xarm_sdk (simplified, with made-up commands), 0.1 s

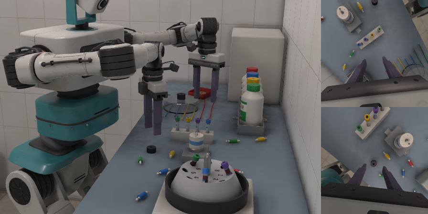R 285 80 88, 1 0 -100, 81 -58 0, 62. L 360 333 143, 0 0 -100, -99 15 0, 62. Base. Camera 960 -1063 589, -47 83 -31, 87 49 1
right.set_servo_cartesian([285.2, 79.6, 88.3, 179.8, -0.2, 54.5])
right.set_gripper_position(411)
left.set_servo_cartesian([359.7, 332.8, 142.7, -180.0, -0.1, -98.8])
left.set_gripper_position(411)
base.move(0.0, 0.0, 0.0)

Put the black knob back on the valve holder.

right.set_servo_cartesian([280.4, 78.5, 71.8, 180.0, 0.1, 54.9])
left.set_servo_cartesian([359.7, 332.6, 142.6, -180.1, -0.1, -98.8])
base.move(-0.1, 0.0, 0.0)
